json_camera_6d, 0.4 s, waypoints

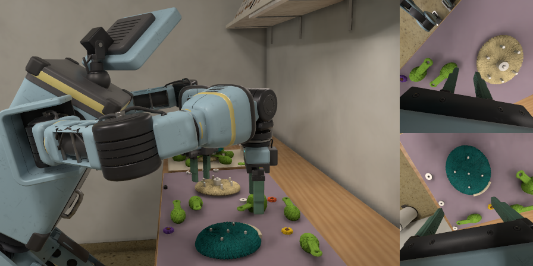R 124 144 815, 3 98 18, 6 -19 98, 110. L 3 133 1132, 3 98 20, 76 -15 64, 35. Base. Camera 440, -3 -98 -19
{"right": {"position": [0.124, 0.144, 0.815], "rotation": [-0.998, 0.024, 0.062, 0.057, -0.185, 0.981], "gripper": 0.110}, "left": {"position": [0.003, 0.133, 1.132], "rotation": [-0.653, -0.129, 0.746, 0.757, -0.150, 0.636], "gripper": 0.035}, "base": [0.000, 0.000, 0.000]}

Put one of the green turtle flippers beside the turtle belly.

{"right": {"position": [0.124, 0.143, 0.815], "rotation": [-0.998, 0.024, 0.062, 0.057, -0.185, 0.981], "gripper": 0.110}, "left": {"position": [-0.051, 0.154, 1.055], "rotation": [-0.238, -0.181, 0.954, 0.971, -0.073, 0.228], "gripper": 0.035}, "base": [0.000, 0.000, 0.000]}
